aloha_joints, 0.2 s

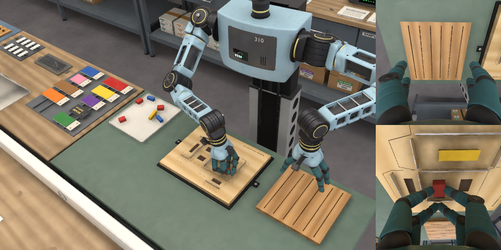R joints 51 4 -65 82 -126 88 70, 442 92 44, 0 26 -97, -100 8 2, 15, tips 18 -14 130, 19 17 130, -19 4 130, -19 -5 130. L joints 107 80 -109 114 -88 86 -61, 414 357 152, 0 -1 -100, -8 -100 1, 112, tips 18 66 131, 19 -66 131, -19 -66 131, -19 66 131. Torso joints 771. Base. Camera 1202 594 1124, -55 -48 -68, -58 81 -10
[1.860, 1.395, -1.899, 1.995, -1.539, 1.509, -1.061, 1.00, 0.018, 0.066, 0.131, 0.019, -0.066, 0.131, -0.019, -0.066, 0.131, -0.019, 0.066, 0.131, 0.890, 0.070, -1.130, 1.432, -2.203, 1.538, 1.219, 0.14, 0.018, -0.014, 0.130, 0.019, 0.017, 0.130, -0.019, 0.004, 0.130, -0.019, -0.005, 0.130, 0.771, 0.000, 0.000, 0.000]

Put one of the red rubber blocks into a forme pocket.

[1.859, 1.394, -1.899, 1.993, -1.539, 1.509, -1.061, 1.00, 0.018, 0.066, 0.131, 0.019, -0.066, 0.131, -0.019, -0.065, 0.131, -0.019, 0.065, 0.131, 0.888, 0.069, -1.132, 1.424, -2.204, 1.531, 1.214, 0.00, 0.018, 0.006, 0.120, 0.019, -0.018, 0.109, -0.019, -0.026, 0.107, -0.019, 0.025, 0.108, 0.771, 0.000, 0.000, 0.000]
